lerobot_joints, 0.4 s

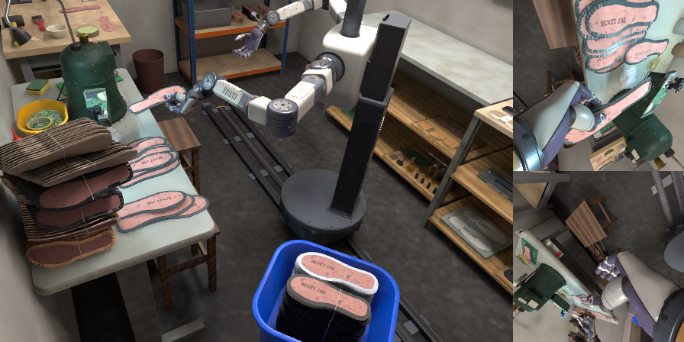R joints 109 51 -119 106 -56 23 -41, 597 -80 919, 37 93 0, 12 -5 -99, 47, tips 15 16 124, 20 78 125, 4 77 126, -12 78 122, -27 80 109. L joints 75 92 -79 113 -126 45 34, 576 503 918, 100 2 -3, 3 -18 98, 0, tips 15 -39 124, 20 -54 125, 4 -51 125, -13 -48 122, -28 -49 109. Torso joints 540. Base. Camera -275 1541 1706, 31 -69 -65, -89 -45 6
{"right_j1.pos": 109.4, "right_j2.pos": 50.8, "right_j3.pos": -118.9, "right_j4.pos": 105.8, "right_j5.pos": -56.1, "right_j6.pos": 22.9, "right_j7.pos": -40.6, "right_grip.pos": 49, "right_thumb_x.pos": 15.0, "right_thumb_y.pos": 15.6, "right_thumb_z.pos": 124.4, "right_index_x.pos": 20.5, "right_index_y.pos": 77.9, "right_index_z.pos": 125.4, "right_middle_x.pos": 4.4, "right_middle_y.pos": 77.4, "right_middle_z.pos": 125.6, "right_ring_x.pos": -12.3, "right_ring_y.pos": 78.3, "right_ring_z.pos": 121.7, "right_little_x.pos": -27.4, "right_little_y.pos": 80.2, "right_little_z.pos": 109.1, "left_j1.pos": 75.3, "left_j2.pos": 91.5, "left_j3.pos": -78.6, "left_j4.pos": 113.4, "left_j5.pos": -126.3, "left_j6.pos": 44.8, "left_j7.pos": 34.0, "left_grip.pos": 0, "left_thumb_x.pos": 15.2, "left_thumb_y.pos": -38.8, "left_thumb_z.pos": 123.8, "left_index_x.pos": 19.9, "left_index_y.pos": -54.0, "left_index_z.pos": 124.9, "left_middle_x.pos": 4.4, "left_middle_y.pos": -50.8, "left_middle_z.pos": 125.1, "left_ring_x.pos": -12.8, "left_ring_y.pos": -47.8, "left_ring_z.pos": 121.6, "left_little_x.pos": -27.7, "left_little_y.pos": -49.4, "left_little_z.pos": 109.5, "t1.pos": 540.0, "forward.pos": 0.0, "left.pos": 0.0, "turn_left.pos": 0.0}

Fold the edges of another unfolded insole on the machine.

{"right_j1.pos": 109.4, "right_j2.pos": 50.8, "right_j3.pos": -118.9, "right_j4.pos": 105.8, "right_j5.pos": -56.1, "right_j6.pos": 22.9, "right_j7.pos": -40.6, "right_grip.pos": 49, "right_thumb_x.pos": 15.0, "right_thumb_y.pos": 15.4, "right_thumb_z.pos": 124.7, "right_index_x.pos": 20.4, "right_index_y.pos": 77.7, "right_index_z.pos": 125.6, "right_middle_x.pos": 4.4, "right_middle_y.pos": 77.2, "right_middle_z.pos": 125.5, "right_ring_x.pos": -12.2, "right_ring_y.pos": 77.8, "right_ring_z.pos": 121.6, "right_little_x.pos": -27.3, "right_little_y.pos": 80.5, "right_little_z.pos": 109.1, "left_j1.pos": 73.6, "left_j2.pos": 90.7, "left_j3.pos": -76.7, "left_j4.pos": 100.1, "left_j5.pos": -128.0, "left_j6.pos": 46.8, "left_j7.pos": 37.6, "left_grip.pos": 0, "left_thumb_x.pos": 14.8, "left_thumb_y.pos": -53.6, "left_thumb_z.pos": 117.9, "left_index_x.pos": 19.9, "left_index_y.pos": -45.8, "left_index_z.pos": 122.1, "left_middle_x.pos": 4.6, "left_middle_y.pos": -46.3, "left_middle_z.pos": 122.8, "left_ring_x.pos": -12.6, "left_ring_y.pos": -46.7, "left_ring_z.pos": 121.3, "left_little_x.pos": -27.5, "left_little_y.pos": -50.2, "left_little_z.pos": 109.4, "t1.pos": 540.0, "forward.pos": 0.1, "left.pos": -0.1, "turn_left.pos": 0.0}
